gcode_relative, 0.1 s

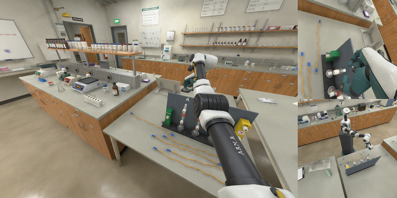R 621 -483 494, -13 -1 -99, 99 10 -13, 14, tips 18 26 106, 17 67 108, 6 44 74, -10 40 66, -22 39 60. Base. Head -16 30. Camera 80 -31 806, 83 -24 -51, -28 -96 0

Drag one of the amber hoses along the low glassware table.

G91 G1 X0.6 Y0.4 Z-4.5 A0.0 B0.0 C0.0 S14.5
